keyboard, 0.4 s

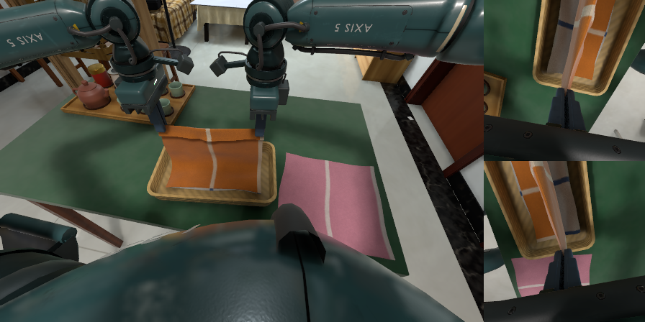R 40 305 328, 0 100 0, 6 0 100, 3. L -184 304 341, 0 100 -1, -6 -1 -100, 3. Base. Head 12 52. Camera 457, 0 79 62, 100 0 0

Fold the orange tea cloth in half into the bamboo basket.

R> d1 f21 w20 L> d1 f20 w20 z2
